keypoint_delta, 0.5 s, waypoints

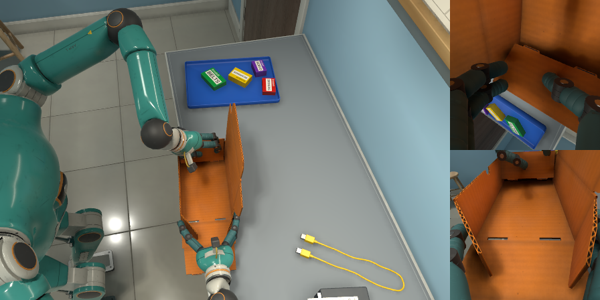R -29 956 415, -16 24 96, 99 0 16, 126, tips 0 -74 146, 12 75 145, -12 73 147. L -40 920 617, 47 81 35, -84 53 -12, 38, tips 0 28 145, 12 -27 146, -12 -27 147. Base. Camera 991, 1 83 56, 100 -1 0

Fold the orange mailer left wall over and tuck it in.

R500500500500501500500501500t500500500i500501500m500501501 L499500512509505478504493505t500501500i500500500m500500500 B500500500
